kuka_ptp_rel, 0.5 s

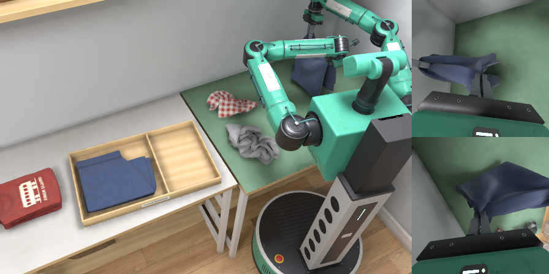R joints 105 15 -103 47 -62 102 -63, 734 -145 1028, -23 8 -97, -97 -11 22, 3. L joints 100 5 -85 106 68 -81 14, 518 -164 1023, 49 -30 -82, -87 -9 -49, 4. Torso joints 545. Base. Camera -727 818 2166, 62 -18 -76, -25 -97 3

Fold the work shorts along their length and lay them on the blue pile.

R: PTP_REL {A1 3.96, A2 -1.74, A3 1.88, A4 -0.85, A5 1.67, A6 4.26, A7 2.48}
R: GRIP(1.2)
L: PTP_REL {A1 4.89, A2 2.21, A3 4.17, A4 2.26, A5 4.85, A6 -3.18, A7 -0.64}
L: GRIP(1.5)
SET_torso({t1 -1.1})
